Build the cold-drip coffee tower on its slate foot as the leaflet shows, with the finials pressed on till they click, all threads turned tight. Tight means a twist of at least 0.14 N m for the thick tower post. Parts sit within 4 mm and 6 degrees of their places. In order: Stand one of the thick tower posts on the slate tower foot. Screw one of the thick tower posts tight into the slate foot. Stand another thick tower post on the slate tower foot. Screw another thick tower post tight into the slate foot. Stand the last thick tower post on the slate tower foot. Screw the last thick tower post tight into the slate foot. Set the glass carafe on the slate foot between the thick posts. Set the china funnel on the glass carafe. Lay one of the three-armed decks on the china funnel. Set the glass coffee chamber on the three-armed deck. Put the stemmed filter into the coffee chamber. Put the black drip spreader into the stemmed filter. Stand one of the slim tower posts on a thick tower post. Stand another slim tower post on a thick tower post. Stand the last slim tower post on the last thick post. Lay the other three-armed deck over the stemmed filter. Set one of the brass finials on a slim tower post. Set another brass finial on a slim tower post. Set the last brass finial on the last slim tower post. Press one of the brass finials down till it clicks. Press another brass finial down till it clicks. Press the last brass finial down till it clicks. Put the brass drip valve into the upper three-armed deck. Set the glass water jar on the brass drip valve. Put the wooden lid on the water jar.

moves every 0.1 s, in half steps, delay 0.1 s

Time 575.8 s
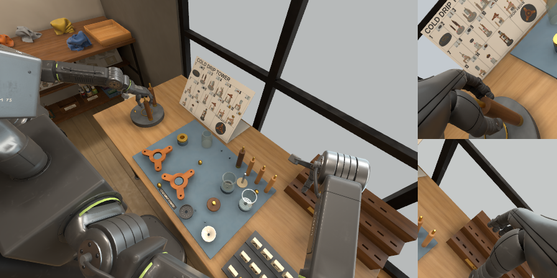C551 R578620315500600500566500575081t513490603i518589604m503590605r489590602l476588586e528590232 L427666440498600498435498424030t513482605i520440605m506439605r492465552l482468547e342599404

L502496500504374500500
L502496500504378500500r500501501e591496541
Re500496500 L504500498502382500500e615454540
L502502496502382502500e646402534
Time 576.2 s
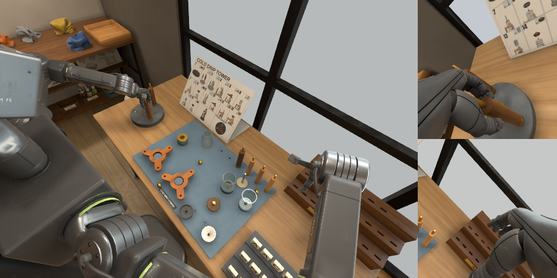C551 R578620315500600500566500575081t513490603i518589604m503590605r489590602l476588586e528590232 L427666440500600499494499400030t513482605i520440605m505440605r492466553l482467548e355597410

L498498500504382504500m501501500e664376518
L494490504504400506500e640398502
L496488504504426506500m501503499e602438495
L498490502502458504500m500503499e560472495
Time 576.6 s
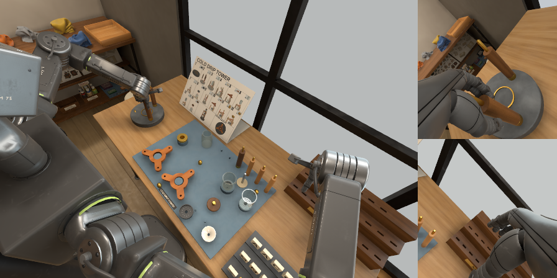C551 R579620315500600500566500575081t513490603i518589604m503590605r489590602l476588586e528590232 L428666440500600500559500419030t513482605i520440605m506439606r492466553l482467548e378581412

Le532488498
hold
hold
hold
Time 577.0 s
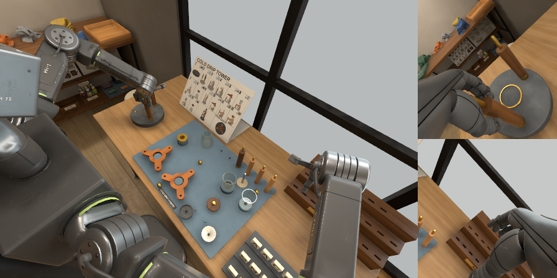C551 R578620315500600500566500575081t513490603i518589604m503590605r489590602l476588586e528590232 L428665440499600500566501425030t513482605i520440605m506440605r492466553l482467548e382579412

Lt499497500i500501500r500500502l501500502
L498500500500502500500t499494500i500504500m499500500
L496500500500506500500
L496500500500514500500t500495500i500504500
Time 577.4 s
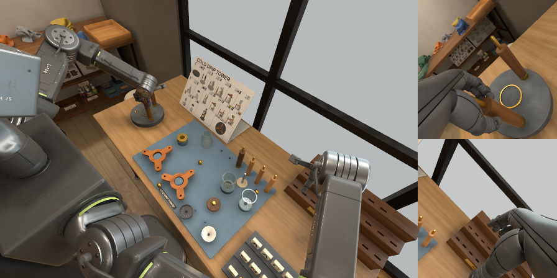C551 R578620315500600500566500575081t513490603i518589604m503590605r489590602l476588586e528590232 L428666440499600500565501424024t512478605i520442605m505440605r492466555l482468550e382579412

L498498498500530500500t501496499i499501500m500502500
L498498498500550500500t501490497i499504499m500506499r500500498l500499499
L498498498498580500500l500500498
L496500498498606500500t500493498r500500497e394524493
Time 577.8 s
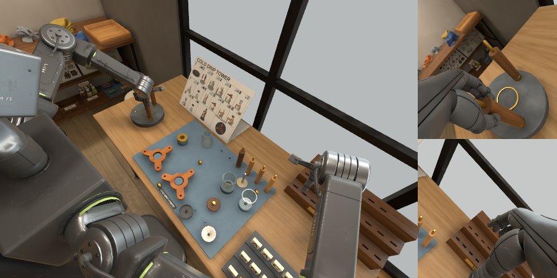C551 R578620315500600500566500575081t513490603i518589604m503590605r489590602l476588586e528590232 L428666440499600500542501409020t513475604i520443605m505442605r492466554l482467549e376579411

L498500498498624498500t500491497i499505498m500504498l501500498e360560488
L496500498498632498500t500489497i499506499m501505498r500500498l501500498e348586476
L496500500500632498500t501488496i499507498m501507497r500500498e357592464
L496498500500632498500t501486495m500508497r500500498l500500498e385580460
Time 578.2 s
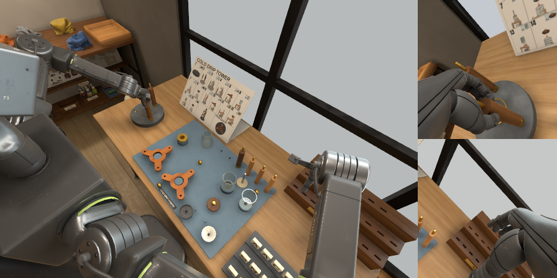C551 R578619315500600500566500575081t513490603i518589604m503590605r489590602l476588586e528590232 L427666440498600499467498406019t512474604i519444605m505442605r492466551l483467546e352590408

L496498500500624498500t502483494i499508498m500509497r500500498l500500498
L496498502500618496500r500500498e454528477
L498498502500612496500t502482494i499509498m500509497r500500498l500499498
L498498504500610496500r500499498e502518504
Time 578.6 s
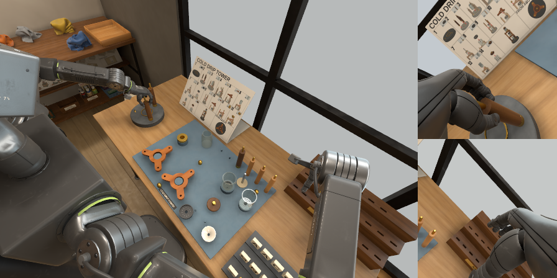C551 R578620315500600500566500575081t513490603i518589604m503590605r489590602l476588586e528590232 L427666440497600499412497452019t513475604i519444605m505443604r492466549l482467544e342597404

L498498504500612498500
L500498502498620498500
L502498502498628498500
L502498500496632496500t499482494r499499499l500499500
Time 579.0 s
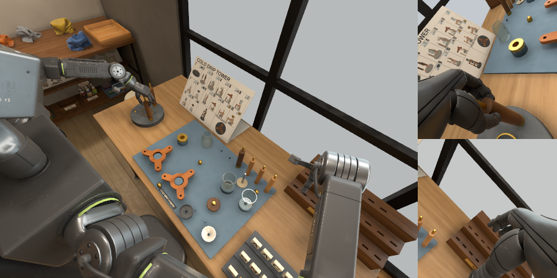C551 R578620315500600500566500575081t513490603i518589604m503590605r489590602l476588586e528590232 L427666440497600501402497520018t514475604i520444605m504444604r492465548l482466543e348600407

L504498500496630496500e603504539
L504498498498618498500
L504498498498598500500e598494527
L502498498500562502500t497481493i499509497m501507498r500499500
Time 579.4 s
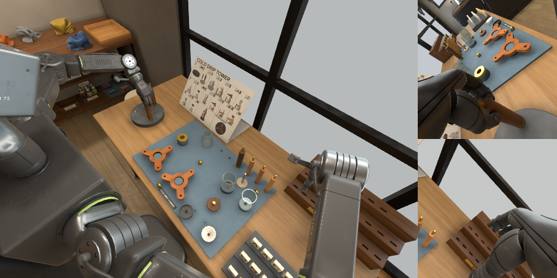C551 R578619315500600500566500575081t513490603i518589604m503590605r489590602l476588586e528590232 L427666441500600500439500579018t515475604i520444605m504444604r491465547l482465543e364601413

hold
L502498496500510502500
hold
hold
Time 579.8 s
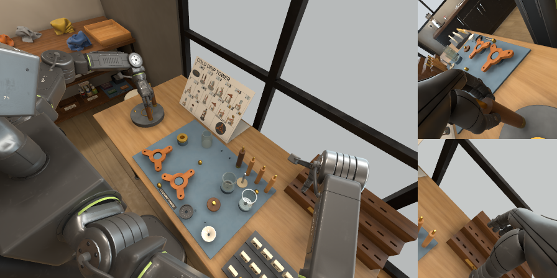C551 R578619315500600500566500575081t513490603i518589604m503590605r489590602l476588586e528590232 L427666441500600500449500586018t514475604i520444605m505444605r491464547l482465543e367600413

L500498498500500500500
hold
hold
hold
L502498496500496502500t497486495i499506498m500506498
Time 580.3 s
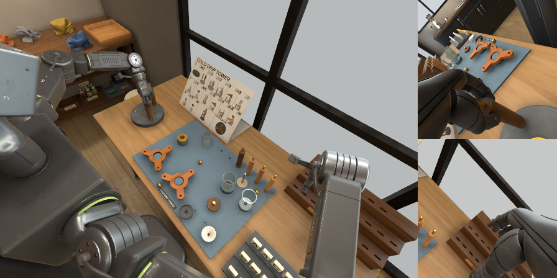C551 R578619315500600500566500575081t513490603i518589604m503590605r489590602l476588586e528590232 L427666441501600500449500586018t514475604i520444605m506443605r491464547l482465543e367600413

L504498496500492502500t499495499i500502500m500502500
L504498496500478502500t500501500i500499500m500499500
L502498496500460502500t500501500i500498500
L500500496500428502500t500501500i500498500m500497500
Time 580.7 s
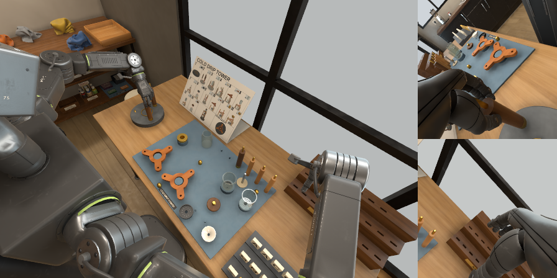C551 R578620315500600500566500575081t513490603i518589604m503590605r489590602l476588586e528590232 L427666441500600500440500580023t514478605i520443605m506443605r491464547l482465543e365600413

L498500496500400502500t500501500i500497500m500497500e416490477
L496498496502380500500i500499500m500498500
L496496496502374500500t500499499
L496498496502378498500m500501500
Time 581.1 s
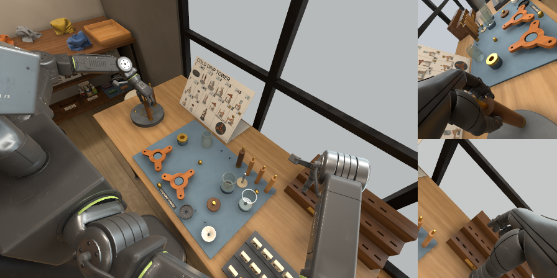C551 R578619315500600500566500575081t513490603i518589604m503590605r489590602l476588586e528589232 L427666441497600501404497526026t514479605i520441605m506440605r491464547l482465543e350598408

L500498496502384498500t500501500r500500501l500500501
L502498494502388496500t499502500i500499500m500500501r500502503
Re500498502 L502498494502390496500m500499500r500501502l500502504e476510486
L502496494502388496500t499502500r500502503
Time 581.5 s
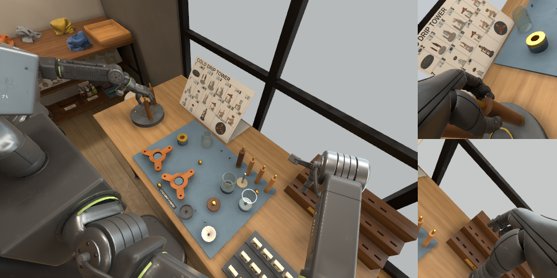C551 R578620315500600500566500575081t513490603i518589604m503590605r489590602l476588586e528589232 L427666440498600499409497459027t513480604i520441605m506440605r492465550l482466545e342598404

L500496498504382498500r500502503l500501502
L502496502504376498500r500502503l500500501
L502496502506372500500r500500502l501500501
L502496502506376500500e583496537
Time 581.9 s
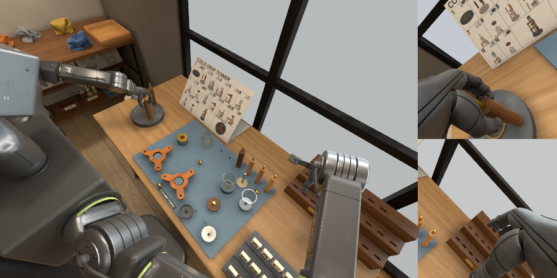C551 R578619315500600500566500575081t513490603i518589604m503590605r489590602l476588586e528589232 L427666440499600498459498409029t513481604i520440605m506440605r492467553l482467547e346599406

L502498500504384502500r500500501l500500501e597482539
L502500496502392502500r500500502l500500501e619438536
L500500498500388504500l500500501e648398528
L496494502502384504500l500500501e662382512
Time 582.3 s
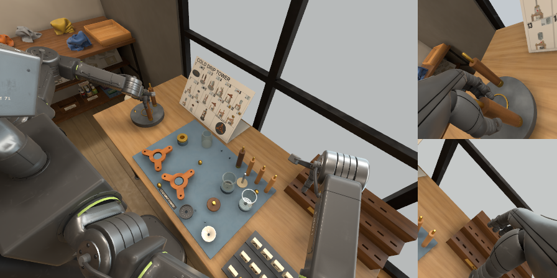C551 R578619315500600500566500575081t513490603i518589604m503590605r489590602l476588586e528589232 L428667439501600498525498403030t513482604i520440605m506437605r492467555l482467549e364591412

L492490504504400506500r500499501l500500501e636406498
L492488504504426504500m499503500e596440491
L492492502502458504500
hold
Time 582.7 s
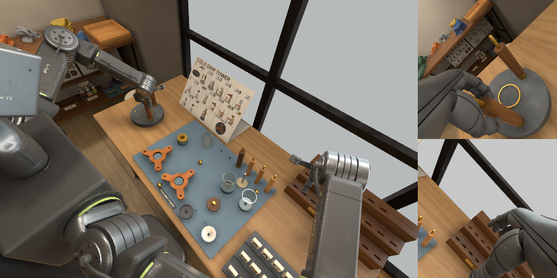C551 R578620315500600500566500575081t513490603i518589604m503590605r489590602l476588586e528589232 L428666440500600500568500427029t513482604i520440605m505440605r492466556l482467550e382579412

L494498500500494502500
Lm500499500
hold
Lt500498500i499501500m501502500
Lt500496500i499504500m500505500
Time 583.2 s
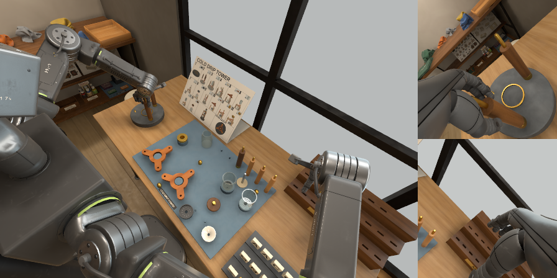C551 R578620315500600500566500575081t513490603i518589604m503590605r489590602l476588586e528589232 L427666440499600500570500429029t513481604i520440605m505440605r492466556l482467550e383578412

L498500500500502500500t500496500m500505500
L498500500500506500500t500496500i500504500m500504500
L498500498500512500500t500501500i500499500m500501500
L498500498500528500500t501493498i500503499m500504498r500500499
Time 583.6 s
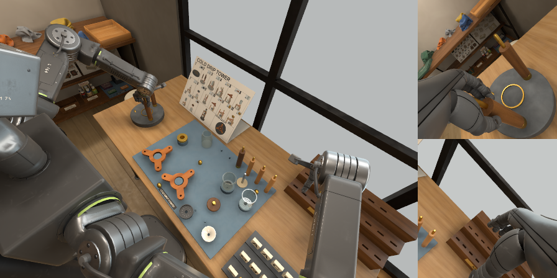C551 R578620315500600500566500575081t513490603i518589604m503590605r489590602l476588586e528589232 L427666440499600500568501427023t513478604i520443605m505444606r492466556l482467550e383578412

L498500498500548500500t501486496i499507498m500507497r500500497l501500498
L498500500500580500500t502481494i499510498m500510496
L498500498498608500500e400518495
L498500498498626498500t501482494m500510496r500500498l501500498e362552490
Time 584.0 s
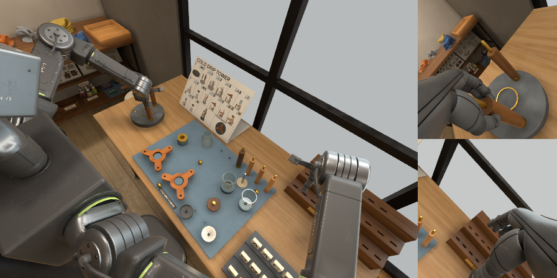C551 R578620315500600500566500575081t513490603i518589604m503590605r489590602l476588586e528589232 L427666440498600500532500405019t513476604i520444605m505445605r492466553l482467548e373578411

L498500498498632498500i499509497r500500498e346584480
L498500498500634498500r500500498l500500498e348594466
L496500498500634498500r500500498l500500498e377584460
L496500498500628498500e409568463
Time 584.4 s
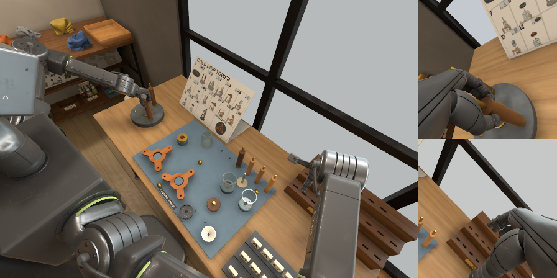C551 R578619315500600500566500575081t513490603i518589604m503590605r489590602l476588586e528589232 L427666440498600499454498411018t512475604i520444605m505444605r492466551l482467546e348593407

L496498498498620498500r500500498l500499498
L496500498498612498500
L496500500498608496500
L498500500498608496500t503483494r500499499l500499499
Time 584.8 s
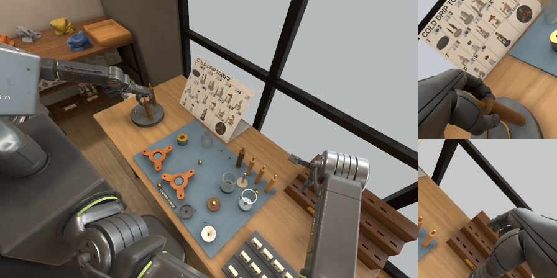C551 R578620315500600500566500575081t513490603i518589604m503590605r489590602l476588586e528589232 L427666440497600500407497463018t512475604i520444605m505444605r492466549l482466544e342597404

L498498500498616496500
L500498498496626498500
L500498498496632498500
L500500496494634498500t500484494i498511497r499499499
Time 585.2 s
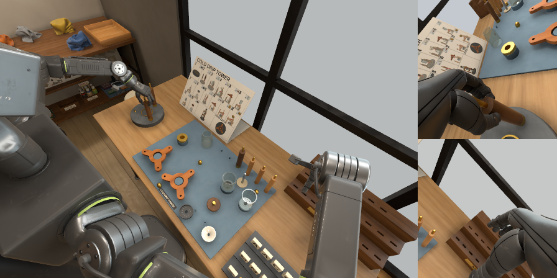C551 R578620315500600500566500575081t513490603i518589604m503590605r489590602l476588586e528589232 L427666441498600501406497534018t514475604i520443605m505444605r492465548l482465543e350599408

L500498496496622498500e609512538
L500498496496606498500e604502531
L498498496498568500500
L498498498500534500500
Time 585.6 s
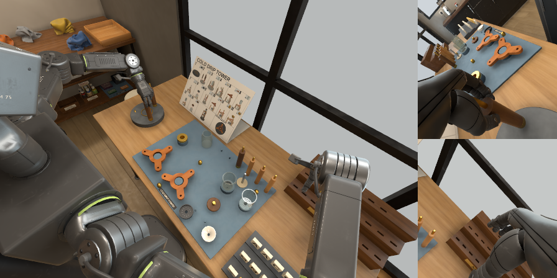C551 R578620315500600500566500575081t513490603i518589604m503590605r489590602l476588586e528589232 L427666441500600500448500585019t513476604i520445605m505445605r491465547l482465543e366600413

Lt502482494i499509498m500509497r500499499
hold
hold
L498498498500496500500t501486496i499507498m500507498
L498498498500490500500t500495499i500502499m500503499
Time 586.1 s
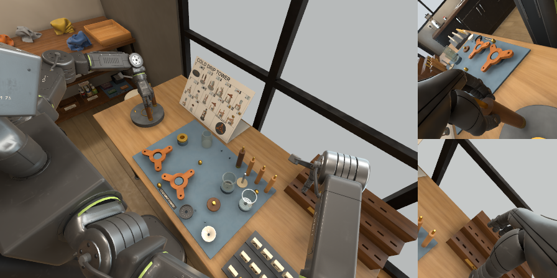C551 R578620315500600500566500575081t513490603i518589604m503590605r489590602l476588586e528589232 L427666441499600500450500586019t513476604i520445605m505445605r491464547l482465543e367600413

L496498498500476500500t500501500i500499500m500499500
L496498498500458500500t500501500i500498500
L496500498500428500500t500501500i500498500m500498500e438492485
L496500498502398500500t501502500i500498500m500498500
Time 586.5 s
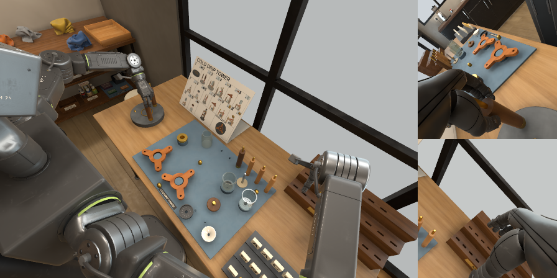C551 R578620315500600500566500575081t513490603i518589604m503590605r489590602l476588586e528589232 L427666441499600500436499577023t512478604i520443605m505443605r491464547l482465543e361600412

L496498498502380500500i500498500
L498498498502374498500m500499499
L500498496502376498500
L500498496502382496500
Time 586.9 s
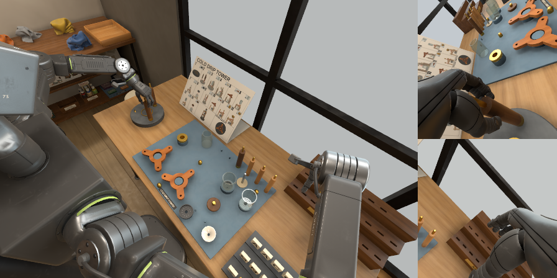C551 R578620315500600500566500575081t513490603i518589604m503590605r489590602l476588586e528589232 L426667441496600500400496508027t513480604i520440605m505440605r491464547l482465543e346598406

L502496494502386496500i499501500e460502479
L502496494502390496500
L502494496502386496500i499502500
L502494500504382496500
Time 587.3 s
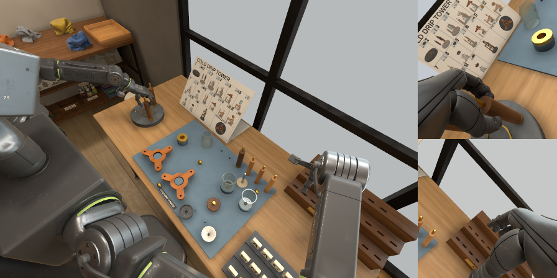C551 R578620315500600500566500575081t513490603i518589604m503590605r489590602l476588586e528589232 L426667440497600499417497444027t513480604i520440605m505439605r491464547l482465543e341598403

L502496500506376496500m500502500
L504496500506372498500
L502496500504374498500i500502499m500501500
Re500498500 L502498498502384500500e597484539
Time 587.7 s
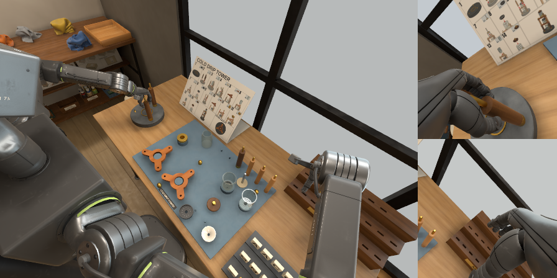C551 R578620315500600500566500575081t513490603i518589604m503590605r489590602l476588586e528589232 L427666440499600499469499405026t513480604i519441605m505441605r491464547l482465543e349599408

L504500496502392502500e617438536
L502500496502388504500i500499500e648396528
L498496500502384504500e662384512
L496492502504398504500m500501500e638408498
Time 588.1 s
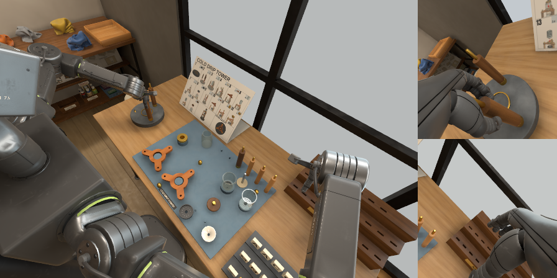C551 R578620315500600500566500575081t513490603i518589604m503590605r489590602l476588586e528589232 L428667440501600499535499406027t513480604i520441605m505440605r491464547l482465543e371586413

L496490502502426504500e600444493
L498492500502458502500e558472493
L498496500
L498500500500494500500
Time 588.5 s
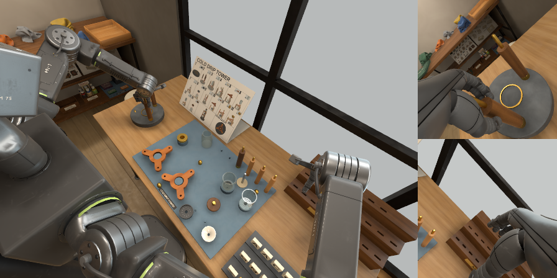C551 R578620315500600500566500575081t513490603i518589604m503590605r489590602l476588586e528589232 L428666440500600501571501429027t513480604i520441605m505441605r491464547l482465543e384578412

hold
hold
Lt500501500r500500503l500500502
hold
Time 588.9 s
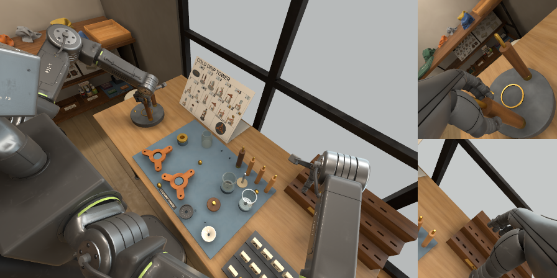C551 R578620315500600500566500575081t513490603i518589604m503590605r489590602l476588586e528589232 L428666440499600500571501430027t513480604i520441605m505441605r491464547l482465543e384578412

L496500500l500500502
Lr500501501
Ll500501501
L496500498i500499500m500499500r500500502l500500501
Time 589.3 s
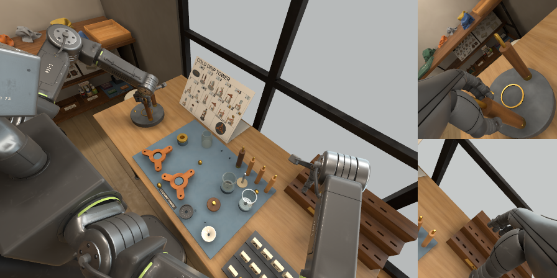C551 R578620315500600500566500575081t513490603i518589604m503590605r489590602l476588586e528589232 L427666441499600500571501430027t513481604i520441605m505441605r491465550l481465545e384579412

Lr500500502l501502503
Ll501501503
Lr500500502
Lt500497501i500503501m500504501r500501504l500500502
hold
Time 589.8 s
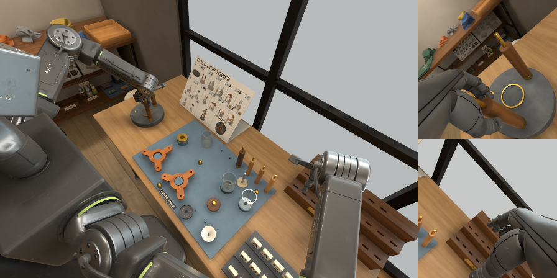C551 R578620315500600500566500575081t513490603i518589604m503590605r489590602l476588586e528589232 L427666440499600500571501430027t513480604i520440605m505440605r491465553l482467549e384579412

L498498500500504500500t500496500i500504500m500505500r500501502
L498498500500508500500t500499499i500501499m500502499
L498500500500520500500t500493498i500503499m500504498r500500499
L498500498500536500500t501487496i499506498m500507497r500500497l501500498
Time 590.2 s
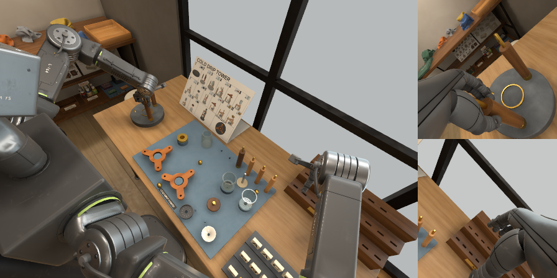C551 R578620315500600500566500575081t513490603i518589604m503590605r489590602l476588586e528589232 L427666441499600500569501428023t513478604i520443605m505443606r491466555l482467550e383578412

L498498498498564500500t501482495i499508498m499508497
L496498498498594500500t500487497i499506499m500506498e420506497
L496500498498618500500t500487497m500507498r500500498l501500498e376534494
L496500498498630498500t500485495i499508498m500508497r500500498e350570486
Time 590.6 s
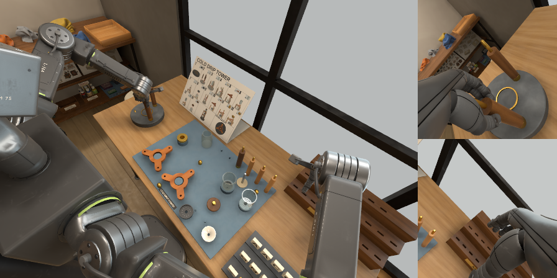C551 R578620315500600500566500575081t513490603i518589604m503590605r489590602l476588586e528589232 L427666440499600499534500406020t514476604i519444605m505444605r492466553l482467548e371579411

L496500498498634498500t500483494m500510496r500500498l500500498e340590472
L496500500500636498500t501483494i499510497r500500498l500500498e357590462
L494500500500632498500r500500498e389576460
L494498500500626498500r500500498l500500498
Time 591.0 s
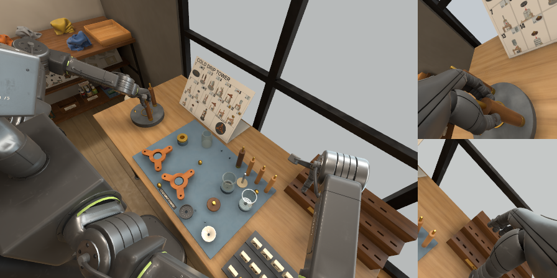C551 R578619315500600500566500575081t513490603i518589604m503590605r489590602l476588586e528589232 L427666440497600499447497416019t514475604i520444605m505444605r492466550l482467545e346594406

L494498500500618496500e458528479
L496498502500612496500
L496498502500608496500t500483494r500499499l500499499e504518506
L496498502498612498500
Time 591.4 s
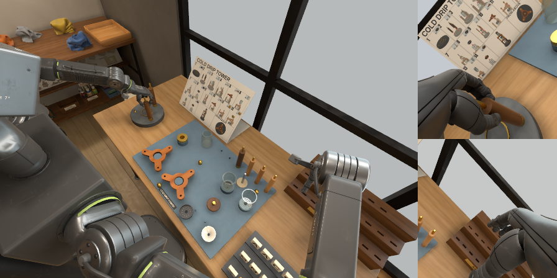C551 R578620315500600500566500575081t513490603i518589604m503590605r489590602l476588586e528589232 L427666440497600500408497462019t514475604i520444605m505444605r492466549l482467544e342598404

L498498502498622496500
L500498502496630496500
L500498500496636496500t499484494r500499499l500499500
L500498500496630498500
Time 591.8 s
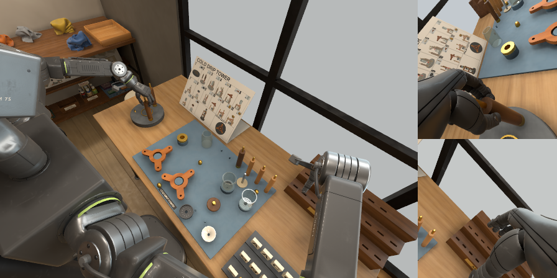C551 R578620315500600500566500575081t513490603i518589604m503590605r489590602l476588586e528589232 L427666441498600501410498543019t514475604i520444605m506443605r492465548l482466543e352601409

L500498498496618498500e608506534
L500498498496588500500e592490525
L500498498498550500500
hold
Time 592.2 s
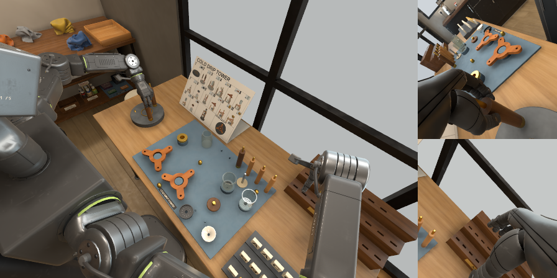C551 R578620315500600500566500575081t513490603i518589604m503590605r489590602l476588586e528589232 L427667441500600500445500584019t514475604i520444605m506444605r492464547l482465543e367601413

L498498498500506500500t498486496i499507498m499509497r499499499
Lt498488497i499506499m500507498
Lt498489497m500507498
L500498500
